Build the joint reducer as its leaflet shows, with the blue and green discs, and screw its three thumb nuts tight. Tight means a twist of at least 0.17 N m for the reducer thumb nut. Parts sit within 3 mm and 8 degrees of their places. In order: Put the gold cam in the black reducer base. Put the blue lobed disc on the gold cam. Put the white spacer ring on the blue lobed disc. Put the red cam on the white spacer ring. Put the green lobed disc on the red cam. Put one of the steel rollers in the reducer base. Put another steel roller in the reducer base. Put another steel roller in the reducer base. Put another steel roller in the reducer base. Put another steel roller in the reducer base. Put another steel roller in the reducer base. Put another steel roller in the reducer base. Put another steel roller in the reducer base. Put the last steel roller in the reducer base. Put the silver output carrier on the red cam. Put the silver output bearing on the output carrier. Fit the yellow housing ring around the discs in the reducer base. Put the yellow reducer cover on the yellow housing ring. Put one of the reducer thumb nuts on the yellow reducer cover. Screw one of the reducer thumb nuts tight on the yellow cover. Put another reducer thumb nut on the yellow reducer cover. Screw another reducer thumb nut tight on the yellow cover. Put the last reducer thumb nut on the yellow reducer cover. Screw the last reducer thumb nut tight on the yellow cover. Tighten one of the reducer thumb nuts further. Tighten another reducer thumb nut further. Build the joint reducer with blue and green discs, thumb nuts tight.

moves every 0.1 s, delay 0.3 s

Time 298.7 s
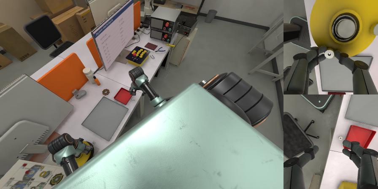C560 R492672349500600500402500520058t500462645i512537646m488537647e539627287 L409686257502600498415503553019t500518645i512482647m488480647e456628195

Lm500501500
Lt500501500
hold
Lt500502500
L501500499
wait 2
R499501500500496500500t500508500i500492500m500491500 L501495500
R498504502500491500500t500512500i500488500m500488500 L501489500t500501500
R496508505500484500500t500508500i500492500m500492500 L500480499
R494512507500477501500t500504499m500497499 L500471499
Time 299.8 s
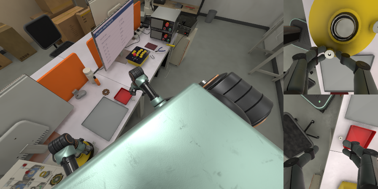C560 R492672349500600500402500520058t500462645i512537646m488537647e539627287 L409686257502600498416503554023t500520645i512481647m488480646e456628195

R492516508500470501500t500503500i500497500m500496500 L501468499
R491518510500465501500m500497499 L501470500
R490520511499462501500t500506499i500495499m500494499 L501479500501500501500
R489522511500462501500t500501500i500499500m500499500 L501489499502500502500
R490523510500462501500t500505499i500496499m500496499
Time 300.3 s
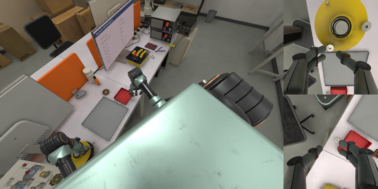C560 R489678353500600500401499484038t500472645i512527647m488527647e537627289 L409675257502600498416502554024t500521645i512481647m488480646e456628196

R491522509500461501500t500499501i500500501m500501501 L500498499500500501500
R492522508500461501500
R493523507500464501500
R495528506500477501500m500501500
R495531505500490500500
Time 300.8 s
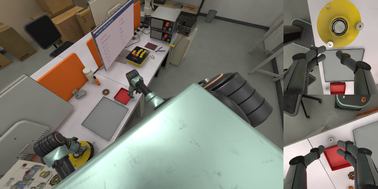C560 R483690359499600498436498423028t500477645i512523646m488522646e531624296 L409669257500600500416500554024t500521645i512481647m488480646e457628196

R497524503501497500500
R499516501
R501507499
hold
hold
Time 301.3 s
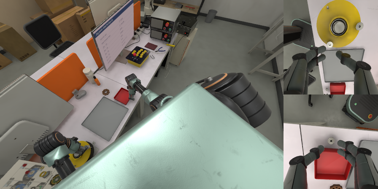C560 R480705362500600497468497405032t500475646i512524647m488524647e525621302 L409669257500600500416500554024t500521645i512481647m488480646e458628196

hold
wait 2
R500498500
R499498500
hold
hold
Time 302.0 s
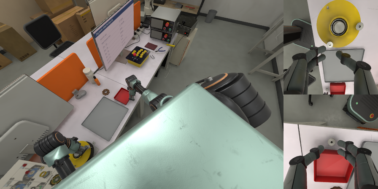C560 R480707362499600497468497405032t500475646i512524647m488524647e524620303 L409669257500600500416500554024t500521645i512481647m488480646e458628196

hold
R501504498
R501510497
R501516497
R501520499
R500516500
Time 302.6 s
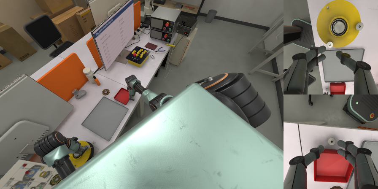C560 R480707362499600497468497405032t500475646i512524647m488524647e524620303 L409669257500600500416500554024t500521645i512481647m488480646e458628196

R501510499
R501504499
hold
hold
Rt500505500i500495500m500496500
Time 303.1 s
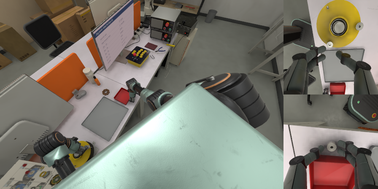C560 R480716361499600497468497405032t500475646i512524647m488524647e521617307 L409669257500600500416500554024t500521645i512481647m488480646e458628196

Ri500494500m500495500
R500500499t500505500i500494500m500495500
Rt500505500i500494500m500495500
Rt500505500i500494500m500495500
Rt500503500i500498499m500495500
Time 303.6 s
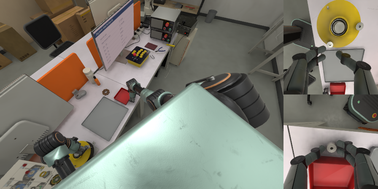C560 R480717362499600497468497405025t500479646i512521647m488521647e520617307 L409669257500600500416500554024t500521645i512481647m488480646e458628196

Rt500500499m500498500
Rt500505498i500495498m500498499
Rt500509497i500492498m500495498
hold
hold
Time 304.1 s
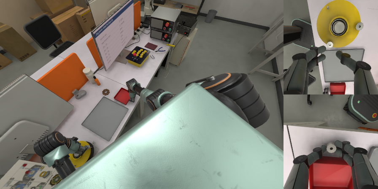C560 R480717361499600497468497405018t500481646i512517647m488517647e520617308 L409669257500600500416500554024t500521645i512481647m488480646e458628196

hold
R501493499
R501485499
R503473497
R505462495500499500500
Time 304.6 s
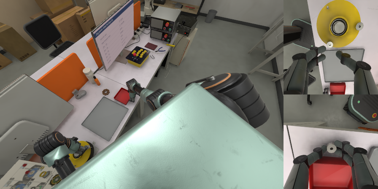C560 R480717361499600497468497405016t500483646i512516647m488516647e520617308 L409669257500600500416500554024t500521645i512481647m488480646e458628196

R508454490499491500500
R511452487499482500500t500509497i500491497m500494498
R515450483500476499500t500510496m500493497
R518449478500471499500
R519454477499471499500i500490497
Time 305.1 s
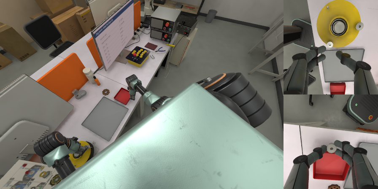C560 R482701360499600497473497404016t500483646i512516647m488516647e528623299 L409669257500600500416500554024t500521645i512481647m488480646e458628196

R517460479499474499500
R513471485499481499500
R509481491500487499500
R505490495500493499500i500491497
Rt500507498i500493498m500496499
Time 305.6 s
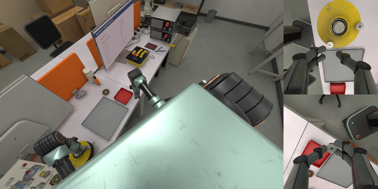C560 R490676349501600498521498402016t500483645i512516647m488516646e537627288 L409669257500600500416500554024t500521645i512481647m488480646e457628197

hold
hold
Ri500493497
B500501503
B499502510
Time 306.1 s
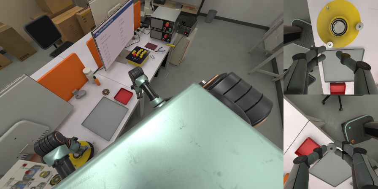C560 R493671347502600498533497405016t500483646i512516647m488516646e539628286 L409669257500600500416500554024t500521645i512481647m488480646e457628197

B498504519
B496506528
B495508536
B494510545
B493511552
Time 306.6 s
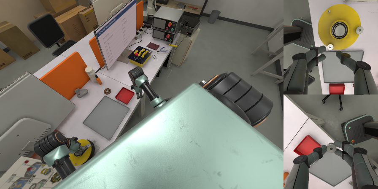C560 R492671347502600498533497405016t500483646i512516647m488516646e538628285 L409669257499600500416500554024t500521645i512481647m488480646e457628196

B492513560
B492514564
B491515571
B490515574
B489516579
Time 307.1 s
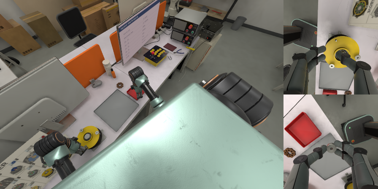C560 R493671347502600498532497405016t500483646i512516647m488516646e539628286 L409669257500600500416500554024t500521645i512481647m488480646e458628196

B490516579
B489517582
B489517581
B489517581
B489517581
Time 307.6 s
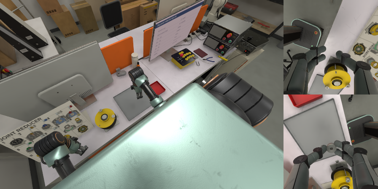C560 R493671347502600498532497405016t500483646i512516647m488516646e539628286 L409669257500600500416500554024t500521645i512481647m488480646e458628196

B490516578
B491515572
B491514567
B491513563
B493512555
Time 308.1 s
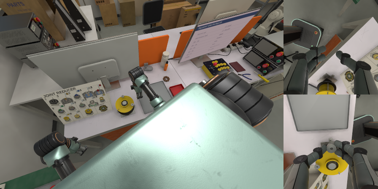C560 R493671347503600498532497405016t500483646i512516647m488516646e539628286 L409669257500600500416500554024t500521645i512481647m488480646e458628196

B494511549
B495509542
B496506532
B497505524
B498504516
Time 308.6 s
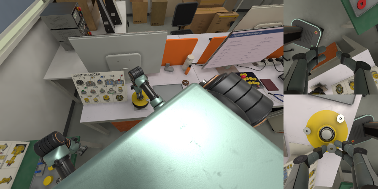C560 R493671347502600498532497405016t500483646i512516647m488516646e539628286 L409669258500600500416500554024t500521645i512481647m488480646e457628197

B499502507
hold
hold
R502504499
R502510498
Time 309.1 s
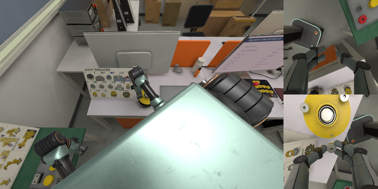C560 R493671347503600498532497405016t500483646i512516647m488516646e539628286 L409669258500600500416500554024t500521645i512481647m488480646e458628197

R502518497
R502523497500499500500
R502521497
R501512499t500509497i500493498
R500506499
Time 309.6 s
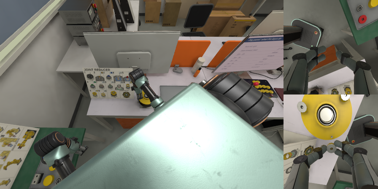C560 R493677346503600498533497406016t500483646i512516647m488516646e540628285 L409669257500600500416500554024t500521645i512481647m488480646e457628197

hold
hold
hold
hold
hold
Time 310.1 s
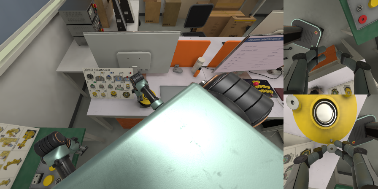C560 R493682346503600498533497406016t500483646i512516647m488516646e540628284 L409669257500600500416500554024t500521645i512481647m488480646e457628197

R502499500
R504499501
R505500501
R505500500
R505500500500500499500
R505500500
R503502500
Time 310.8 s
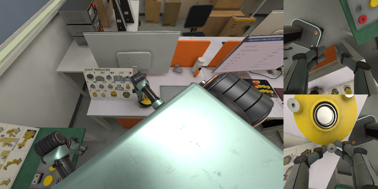C560 R495683347502600498533497406016t500483646i512516647m488516646e541628285 L409669257500600500416500554024t500521645i512481647m488480646e457628197

R502503500
R501503500
R501504499
R500504499
R500503499
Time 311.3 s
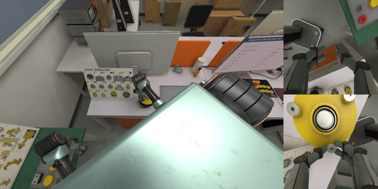C560 R496684347503600498533497406016t500483646i512516647m488516646e542628285 L409669257500600500416500554024t500521645i512481647m488480646e457628197

R500501499
hold
hold
R501499500501523500500
R502499500501547500500
R502499500500556500500
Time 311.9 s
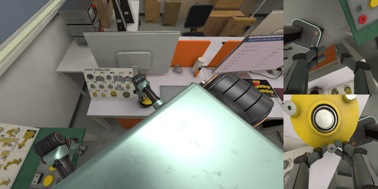C560 R496686347503600498533497406016t500483646i512517647m488516647e542628285 L409669257500600500416500554024t500521645i512481647m488480646e457628197

R502499500500556500500t500509496i500492497m500494498
R502499499500556500500t500510496i500491497m500493498
R502499499500555500500i500490497m500492497
R502499499500555500500
R502499499501556500500
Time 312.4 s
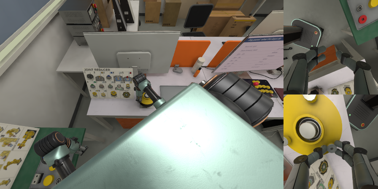C560 R497686347501600496459497409016t500484646i512517647m488517647e544628286 L409669258500600500416500554024t500521645i512481647m488480646e457628197

R501499499501556500500
R501499498500556500500
R501499498500555501500
R501499498500556500500
R501499498500557500500
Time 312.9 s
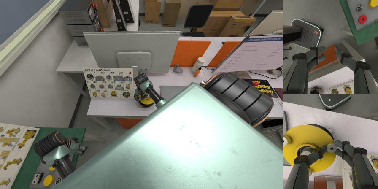C560 R497686347498600497401497489016t500484645i512517647m488516646e547628285 L409669258500600500416500554024t500521645i512481647m488480646e457628197

R501499498500558500500
R500499498500558500500
R500499499500559500500
R500499499500559500500
R500499499500558500500
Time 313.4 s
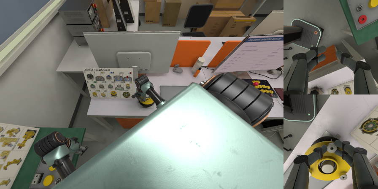C560 R497686346496600501441497580016t500484645i512517647m488516646e548628282 L409669258500600500416500554024t500521645i512481647m488480646e458628197

R500499499500557500500
R500499499500558500500
R500499500500559500500
R500499500500558500500
R500499500500558500500
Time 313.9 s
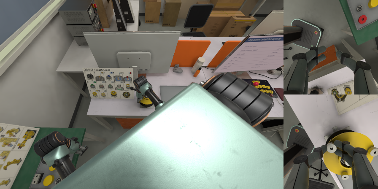C560 R496686346499600504545497589016t500483646i512516647m488516646e545628280 L409669257500600500416500554024t500521645i512481647m488480646e458628197

R500499500500558500500
R500499500500558500500t500506498i500495498m500497499
R501499501500557500500t500501500i500499500m500499500
R501499501500547500500t500499500i500501500m500501500
R500499500500525500500t500498500i500503500m500502500
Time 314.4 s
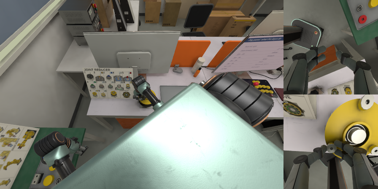C560 R496686346503600503600497502016t500483646i512516647m488516646e542628281 L409669257500600500416500554024t500521645i512481647m488480646e458628196

Rt500497500i500504500m500503500
hold
hold
hold
R501499498500476500500t500500499i500500499
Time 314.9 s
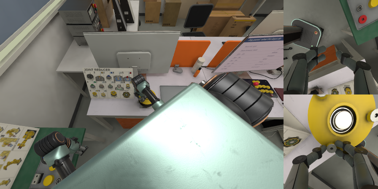C560 R496686347504600500580497440021t500480646i512519648m488518646e542628283 L409669257500600500416500554024t500521645i512481647m488480646e457628197

R501499498500452500500
R500499498500442500500
R500499498500441500500
R501499498500442500500
R502499498500442500500
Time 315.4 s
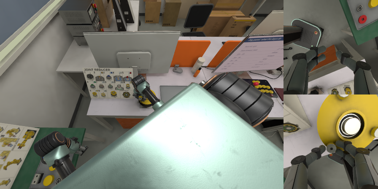C560 R496686347503600502600497493024t500479645i512520647m488520647e542628282 L409669257500600500416500554024t500521645i512481647m488480646e457628197

R502500498500441500500
R502499499500442500500
R502499499500442500500
R502499499500441499500
R502499499500442499500
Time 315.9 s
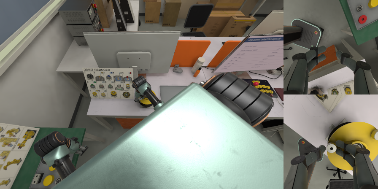C560 R496686346500600504562497579024t500479645i512520647m488520647e544628280 L409669258500600500416500554024t500521645i512481647m488480646e457628197

R501499499500442500500
R501500499500442500500
R502500500500442500500
R502499501500441500500
R501499501500443499500
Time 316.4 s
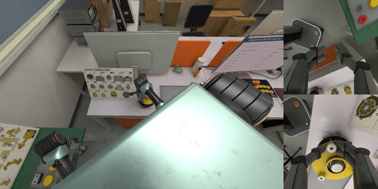C560 R497686346497600502449497586024t500479645i512520647m488520647e547628281 L409669258500600500416500554024t500521645i512481647m488480646e457628197

R500499501501441499500
R500499500500441500500
R500499500500442500500
R500499501500444500500
R500499501500444500500
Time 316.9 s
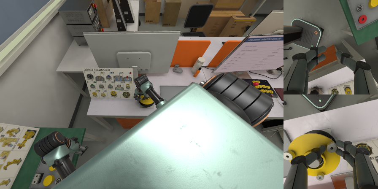C560 R497686347497600500400497504024t500479645i512520647m488520647e547628283 L409669257500600500416500554024t500521645i512481647m488480646e457628197

R500499500501444500500
R500499500501444500500
R499499500500445500500t500501500i500498500m500498500
R498499499500445500500t500504500i500495500m500495500
R499499499500446500500i500495500
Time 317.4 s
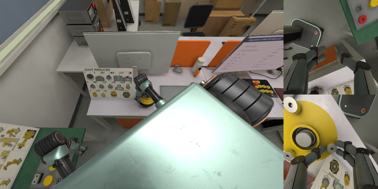C560 R497686347499600498447497415024t500479645i512520647m488520647e546628285 L409669257500600500416500554024t500521645i512481647m488480646e457628196

R500499499500460500500t500504500i500495500m500501500
R500499500500480500500t500501500i500498499m500499499
Rt500503498i500495498m500496498
Rt500507497i500493497m500492497
Rt500505498i500494498m500493498
